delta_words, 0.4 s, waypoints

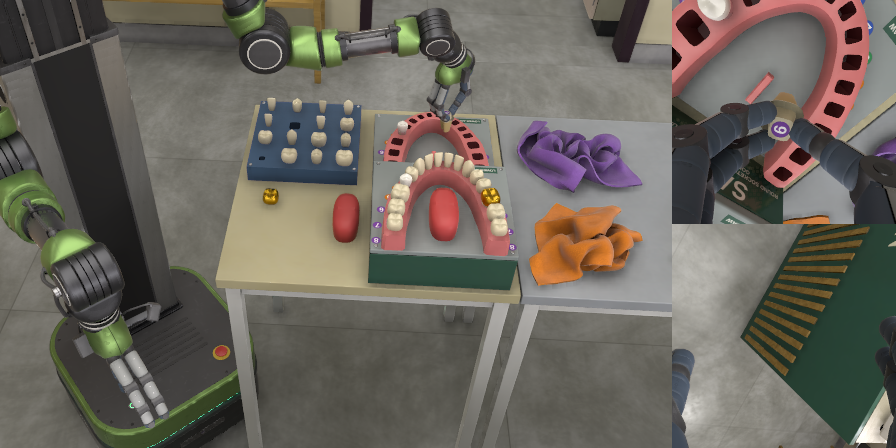R -290 990 610, 33 85 -41, 53 -53 -67, 126, tips 0 -75 146, 12 74 147, -12 74 147. L 264 1024 1380, -1 100 1, 84 1 55, 8, tips 0 12 145, 12 -14 146, -12 -13 146. Base. Camera 1153, 1 71 70, 100 -1 0

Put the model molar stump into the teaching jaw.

R right 0 tipaway 0 L right 68 down 24 near 14 tipnear 1 cw 12 close 8t500489496i500510496m500510496 B500500500
